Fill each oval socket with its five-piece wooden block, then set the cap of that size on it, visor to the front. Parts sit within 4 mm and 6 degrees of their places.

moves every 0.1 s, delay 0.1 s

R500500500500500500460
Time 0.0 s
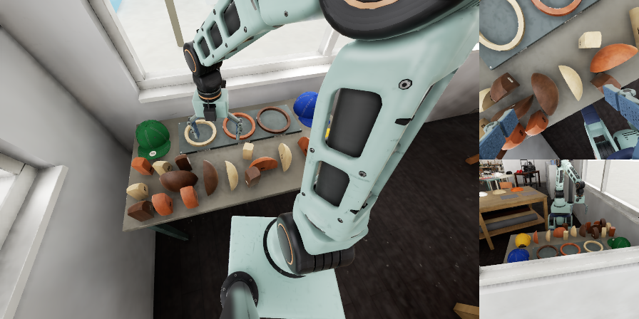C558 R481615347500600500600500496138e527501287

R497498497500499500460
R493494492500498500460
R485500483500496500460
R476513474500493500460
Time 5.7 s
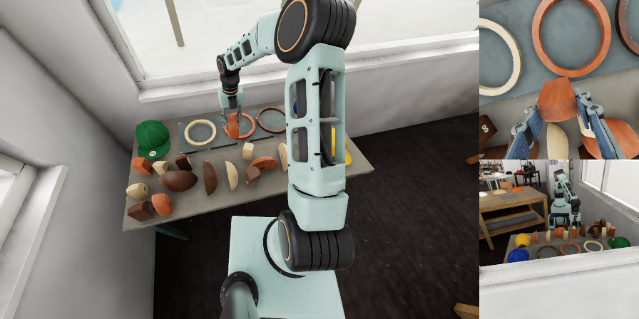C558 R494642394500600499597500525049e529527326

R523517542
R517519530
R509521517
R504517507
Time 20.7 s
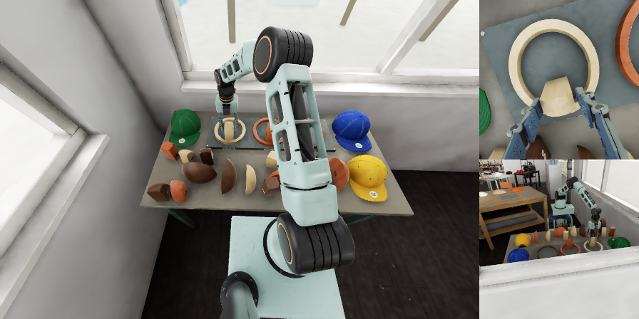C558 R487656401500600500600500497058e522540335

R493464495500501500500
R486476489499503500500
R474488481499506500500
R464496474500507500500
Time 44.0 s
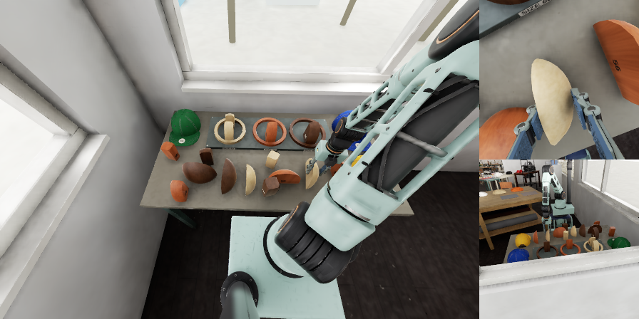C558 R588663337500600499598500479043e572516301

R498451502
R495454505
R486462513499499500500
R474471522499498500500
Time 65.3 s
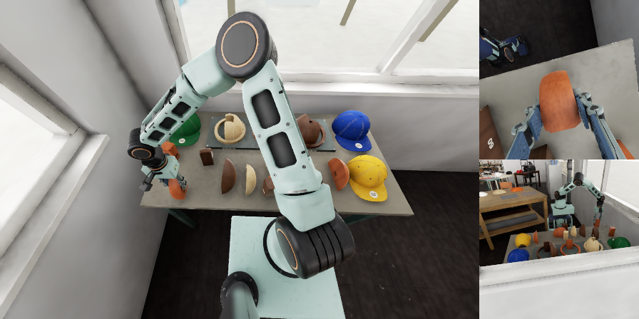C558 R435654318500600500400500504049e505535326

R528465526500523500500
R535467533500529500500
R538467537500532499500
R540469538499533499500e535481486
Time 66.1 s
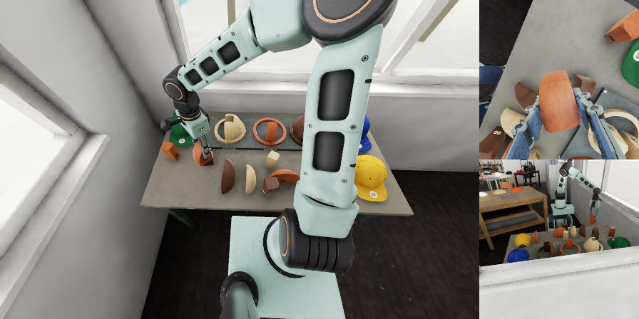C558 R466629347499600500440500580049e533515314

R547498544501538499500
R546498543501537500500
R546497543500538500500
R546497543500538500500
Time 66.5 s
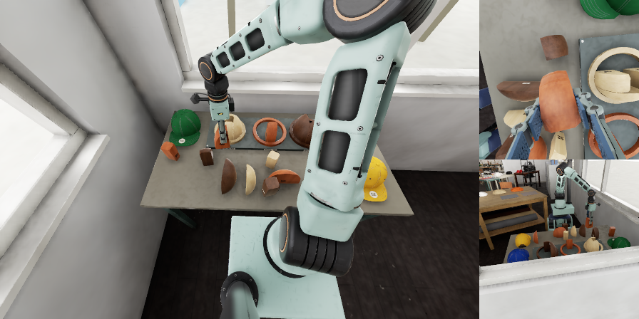C558 R486628365499600500493500600049e540514312

R546498543501537499500
R547498543501537499500
R546498543500537500500
R547498544501538500500e510514515
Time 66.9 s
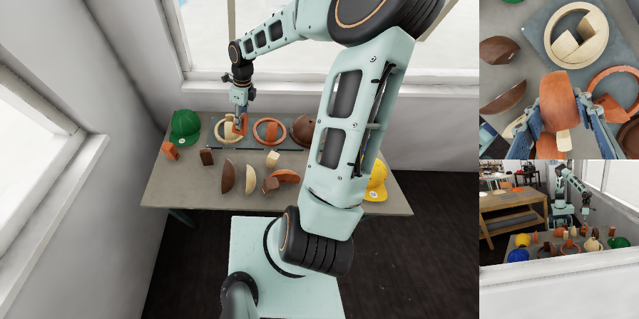C558 R506627384500600500548500588049e544517315

R547498543501538499500e509516516
R546498542501538499500
R546499543501538500500
R545504542501537500500
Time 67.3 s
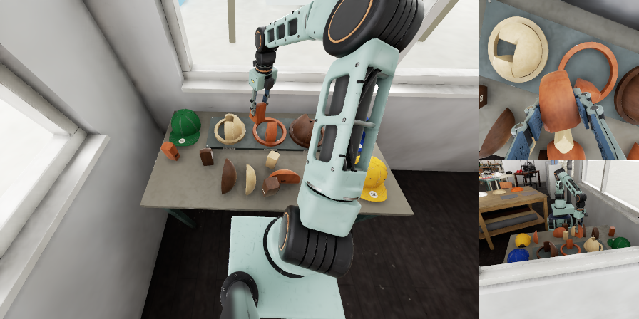C558 R526626402500600500588500547049e548524323

R542510539501534500500
R533520531501527499500
R523530522501519499500
R512542512501510499500
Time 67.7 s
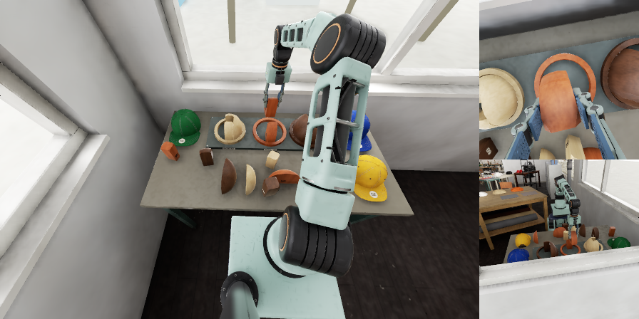C558 R543633417500600500600500503049e550537333

R504548505501504500500
R500543501
R499529499
R500514499
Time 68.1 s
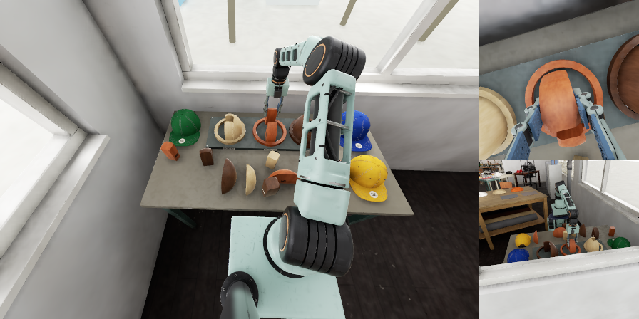C558 R545651419500600500600500496049e551547338

hold
hold
hold
R499499500
hold
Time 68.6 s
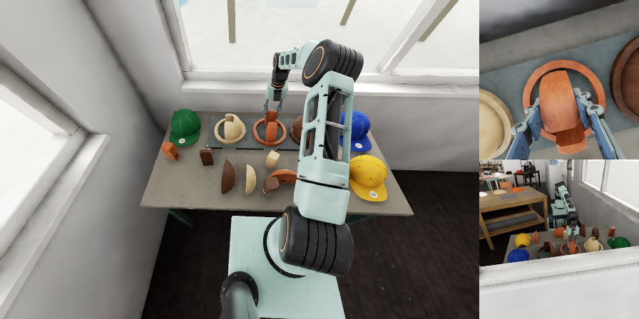C558 R545653419500600500600500496049e551548339

R499499500
hold
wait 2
R501502500
R502504500499500500500
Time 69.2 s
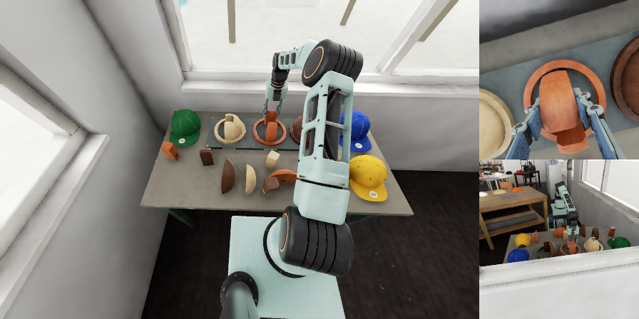C558 R545653420500600500600500496049e551548339

R502505500
R501505500
R500505500
R500505500
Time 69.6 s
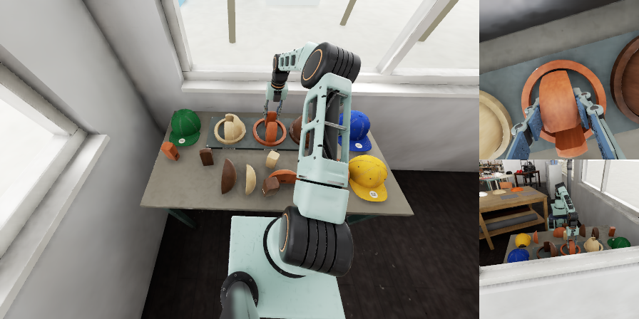C558 R545655420500600499600500496049e551550340

R500506500
R500506501
R500505501
R500505501
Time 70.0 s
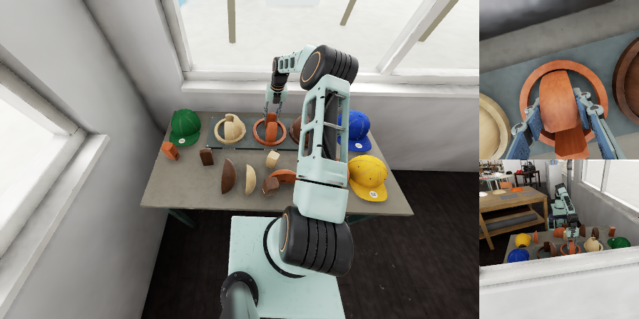C558 R545658420500600499600500496049e551552341

R500504501
hold
hold
R500501500500500500513
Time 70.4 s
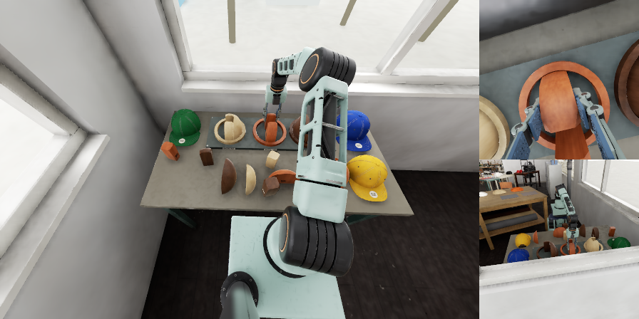C558 R545660420500600500600500496049e551553341

hold
hold
hold
R500498500
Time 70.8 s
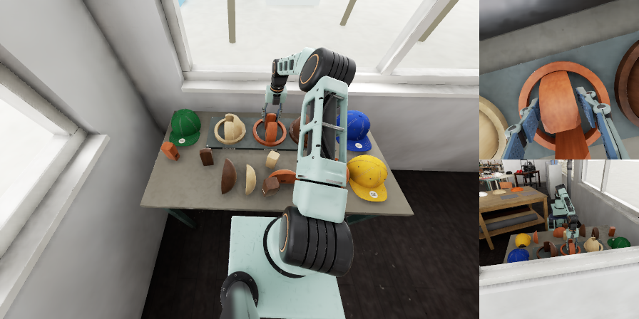C558 R545660420500600500600500496062e551553341

R500489500
R500476500
R501463499
R502455498e503480489
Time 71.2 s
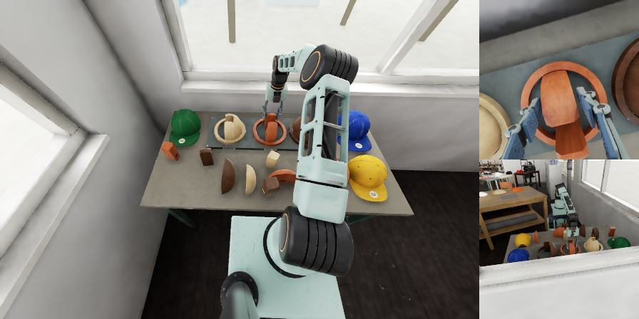C558 R545655420500600500600500496062e551550340

R507462493e507480488
R514476486
R524489475
R534497465
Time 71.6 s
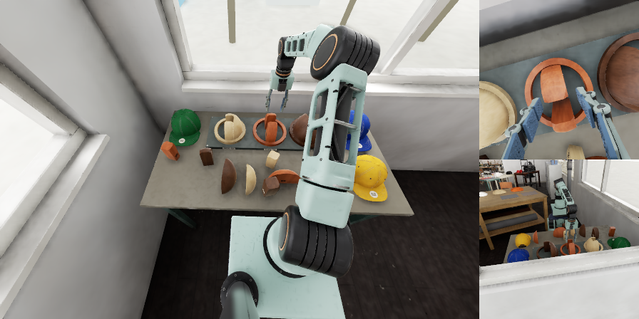C558 R548639417500600500600500496062e553540334

R541501458499499500500
R542502456
R542502456
R543502455
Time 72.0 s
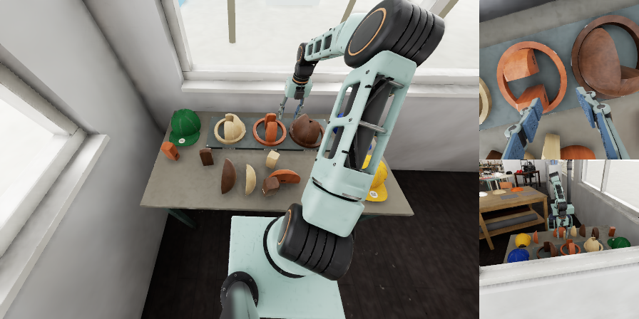C558 R564639400500600500600500498062e562528323

R544502455499499500500
R543502456
R543502456
R543502456
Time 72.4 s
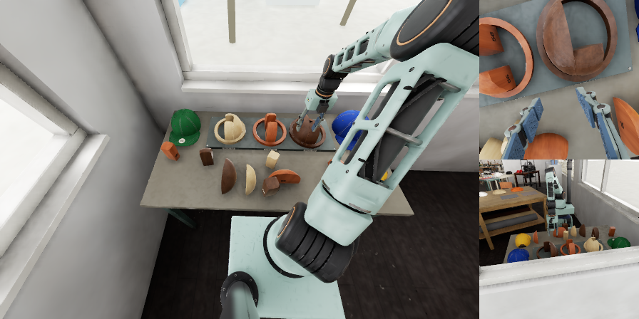C558 R583640381500600500600500498062e570520310

R543502456500499500500
R543503455e518493473
R543503455
R542503457499499500500
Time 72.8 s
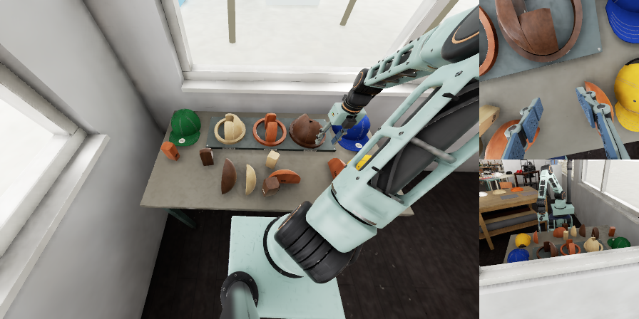C558 R602641361500600500600500499062e576516298

R541503458
R538505461
R528509471
R517513481
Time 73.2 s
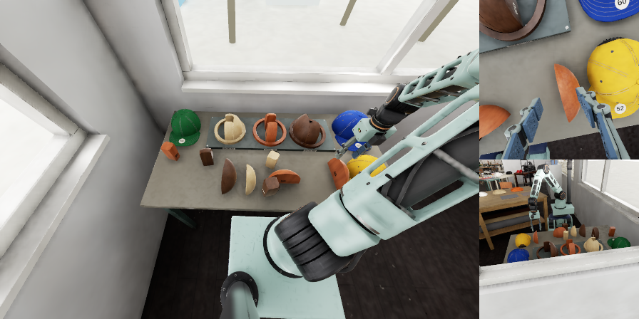C558 R619643343499600500600501500062e583515288

R507509492
R502503498
hold
hold
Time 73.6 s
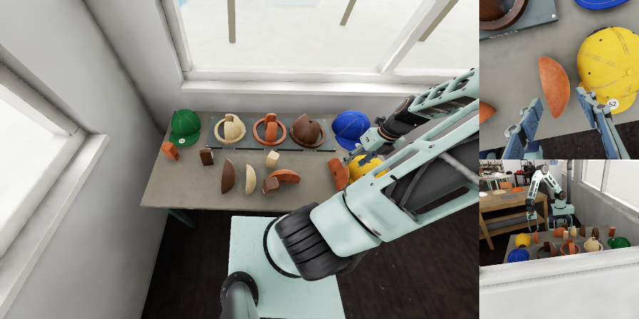C558 R624646338499600499600501500062e586517287

hold
hold
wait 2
R500514500
R500528500
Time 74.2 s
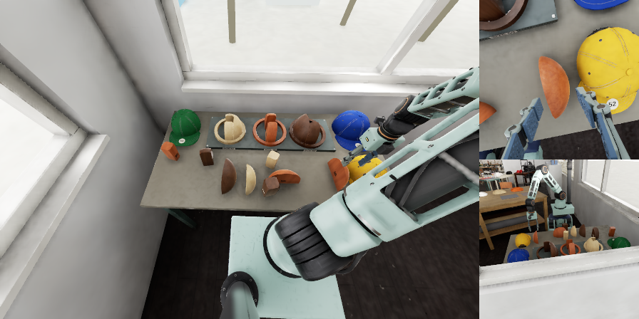C558 R624647338500600499600500500062e585517287

R499539499
R499541499
R500532500
R500520500
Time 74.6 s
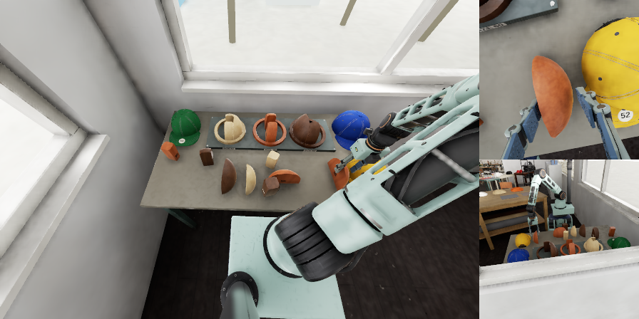C558 R623663338499600499600501500062e591524292

R500509500
hold
hold
hold
R500500500500500500471
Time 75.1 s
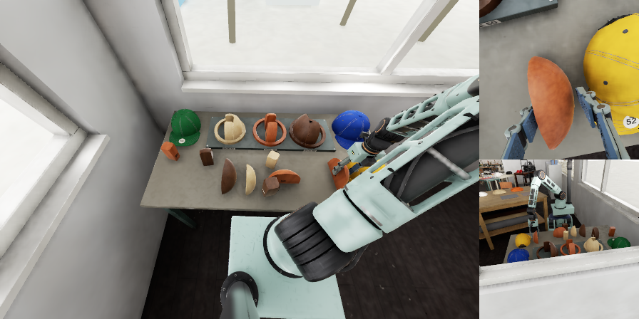C558 R624666338500600499600500500062e593527295

hold
hold
hold
hold
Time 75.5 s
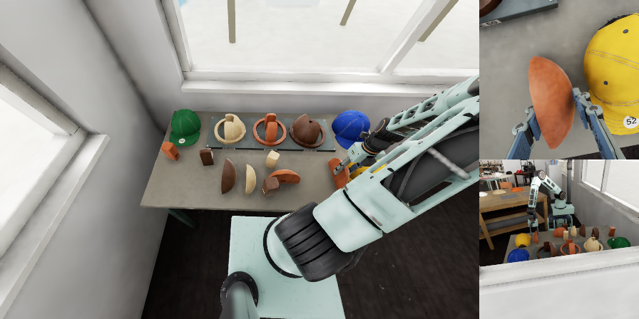C558 R624667338500600499600500500047e593527295

hold
R500495500
R500487500
R499475502
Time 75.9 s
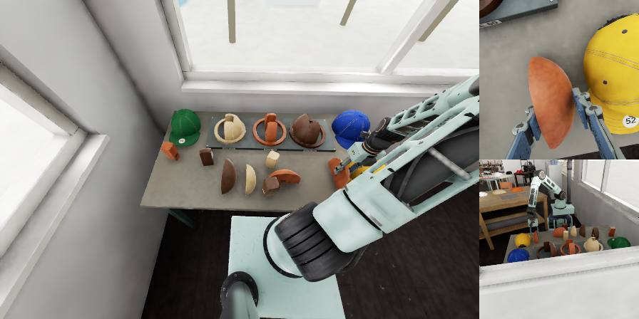C558 R623665338500600499600500500046e593527294

R496464504
R489460512
R479464523
R471468533e480488504
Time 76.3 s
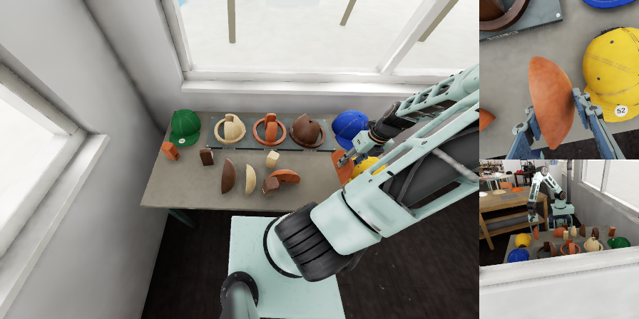C558 R620651342500600500600500500046e587520291

R466469538
R464470539500501500500
R463470540
R462472541
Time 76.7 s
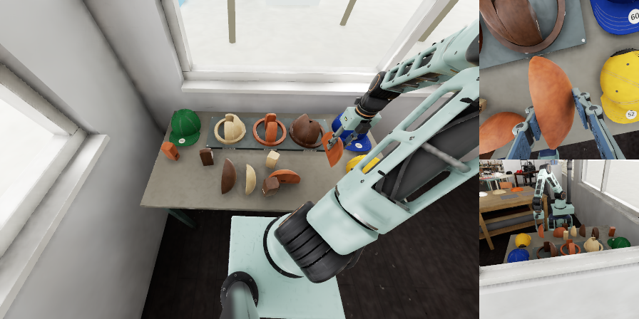C558 R606637358500600499600500499046e578515294

R462474541
R461480542501501501500
R460489543
R459498545
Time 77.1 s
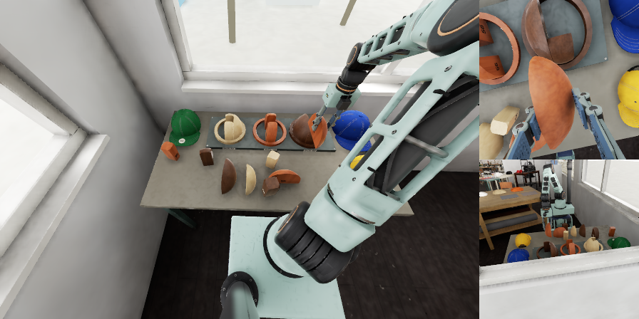C558 R589628376500600499600500498046e570515301

R459507545500501500500
R459513544
R460518543
R464521539
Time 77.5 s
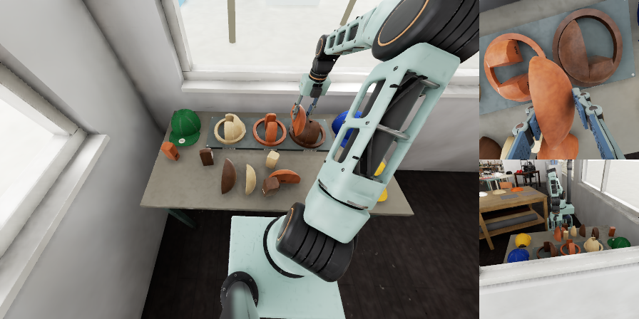C558 R571631395500600498600500497046e565523315

R471523532
R480529522e495524522
R490538512e501523517
R497540505501501500500
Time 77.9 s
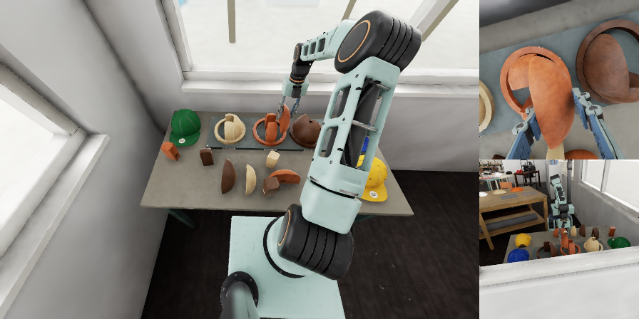C558 R560643408500600498600500497046e560535328

R500533501
R500521499
hold
hold
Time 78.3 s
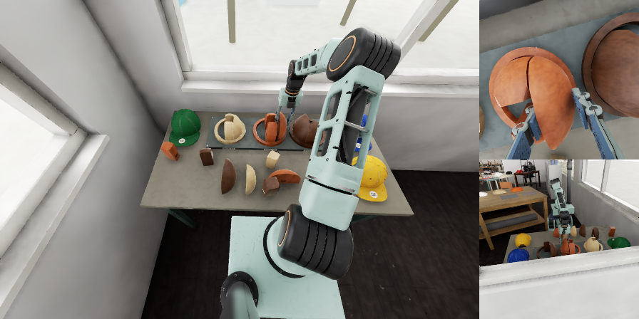C558 R560656408500600499600500496046e561542333

hold
hold
R500500500
R498501500
R496502500
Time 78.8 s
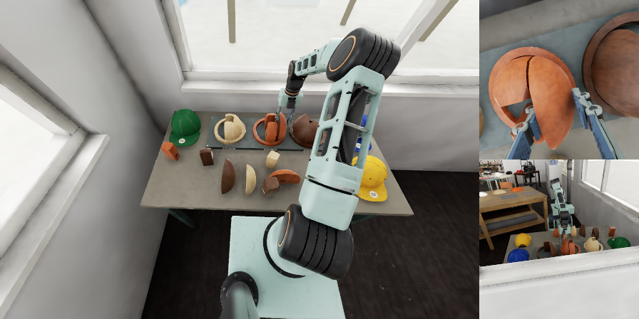C558 R560656408500600499600500496046e561542333

R495503501
R496503501
R497503500
R498503500500499501500
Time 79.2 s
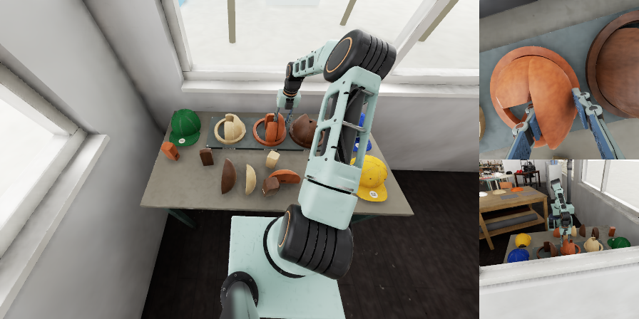C558 R558657409500600499600500496046e560543334

R499504500
R500505500500500500500
R500505500
R500505500
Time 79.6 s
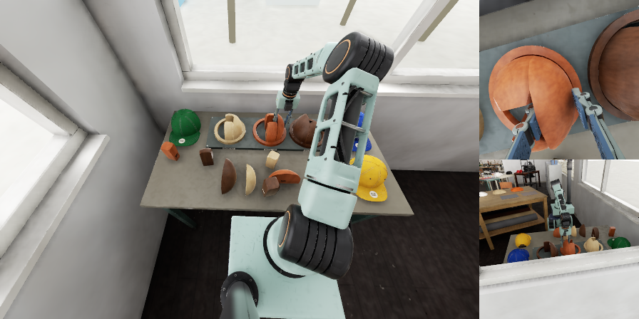C558 R557660409499600499600500497046e560544334

R501505500
R500505500
R500504500
hold
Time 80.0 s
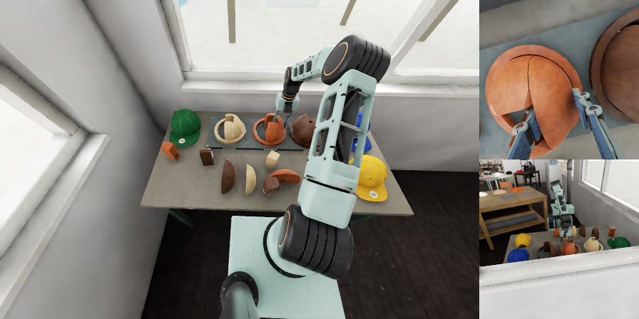C558 R557662409500600499600500497046e560545335

hold
R500500500
hold
hold
hold
R500499500
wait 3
R500500500500500500512
hold
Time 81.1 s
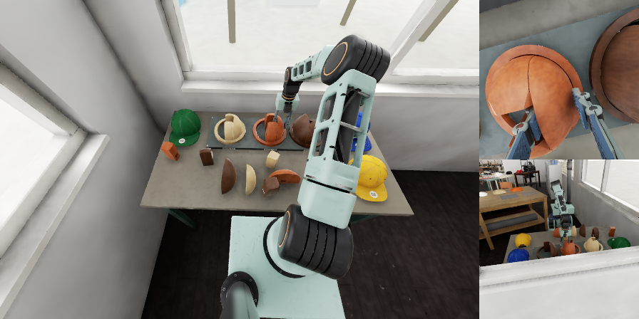C558 R557662409500600499600500497046e560545335

hold
hold
R500498500
R500488500
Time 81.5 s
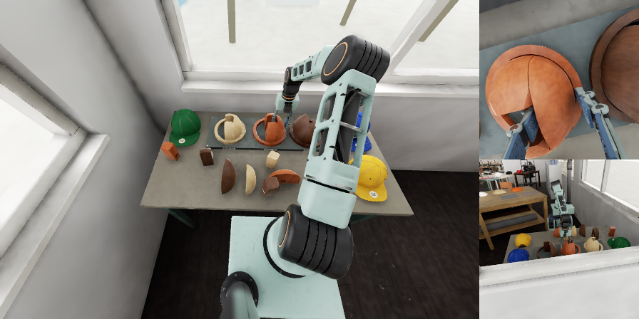C558 R557662409500600499600500497059e560545335

R500476500
R501461500
R501452500500502500500
R500458500500506500500
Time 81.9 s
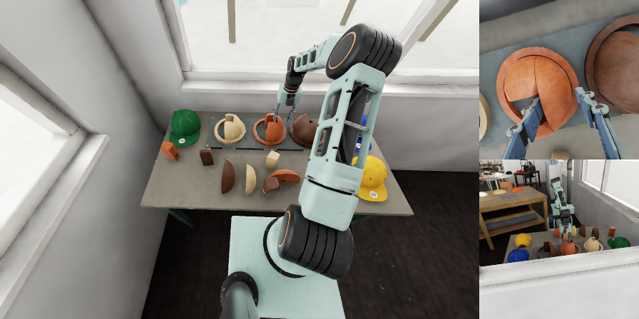C558 R558649409500600499600500497059e559540332

R501473500500512500500
R503488499499521500500
R504497496499529500500
R504502489500532500500
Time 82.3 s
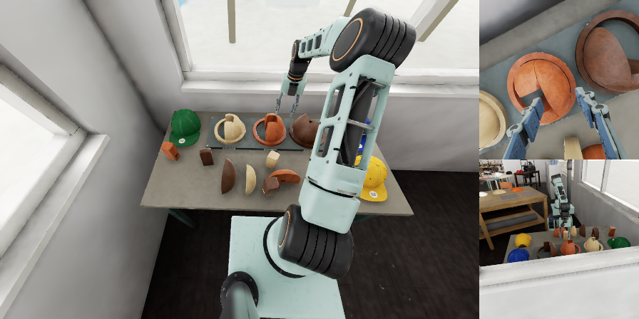C558 R558639408500600499596500473059e557534329

R503503481500532500500
R502503469500531500500
R500503459500531500500
R498502448500531500500
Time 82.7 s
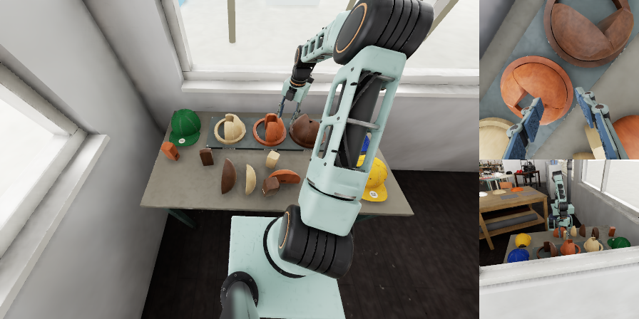C558 R559640398499600499573500432059e554527324

R497502441500529500500e492468466
R495502437500526500500
R494503435499524500500
R493503436498522500500
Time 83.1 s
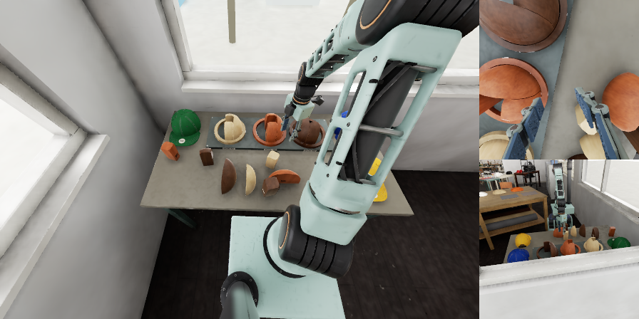C558 R558641373500600501539501408059e550514310

R493504436498521500500
R493505438499519501500
R493507442499517501500
R494510456499513500500
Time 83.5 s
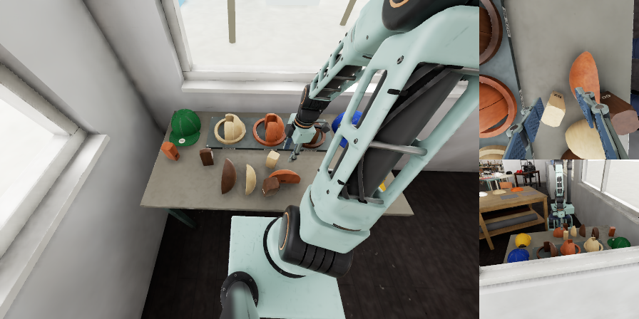C558 R555643346499600501509501400059e545504295

R496511472499508500500
R498507487498504500500
hold
hold
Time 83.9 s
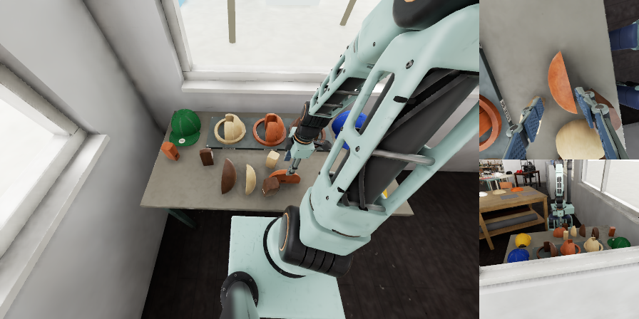C558 R553647335500600500497500400059e543502290

hold
R499514500500499500504
R499527500
R500537500500499500500
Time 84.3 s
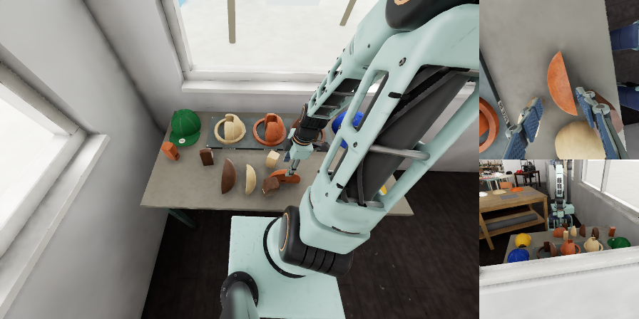C558 R553651335500600499498499400063e544503292

R500540500
R499532499
R500520500
R500508500
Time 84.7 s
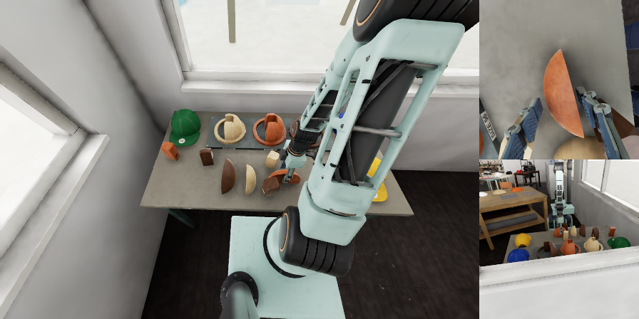C558 R553665335500600499499499400063e547511307

hold
hold
R500500500500500500470
hold
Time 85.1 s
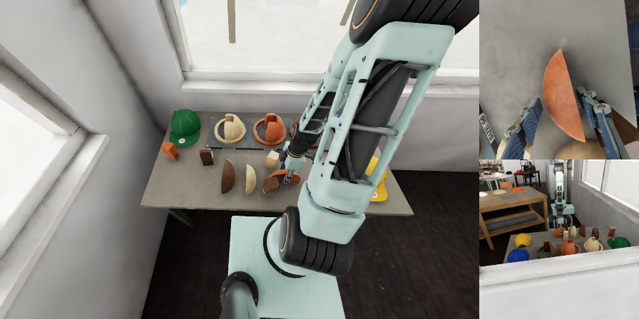C558 R553666335500600500499500400062e547513310

hold
hold
hold
hold
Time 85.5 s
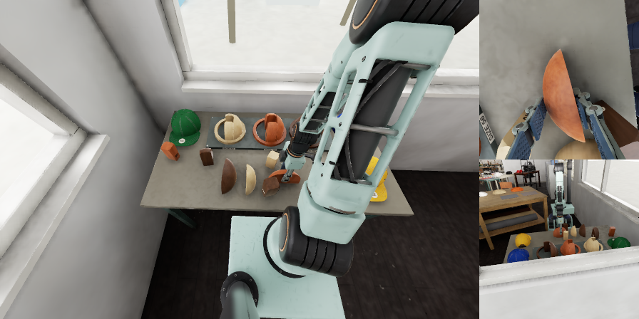C558 R553667335500600500499500400047e547513310

R500498500
R500491500
R500481500
R500465500
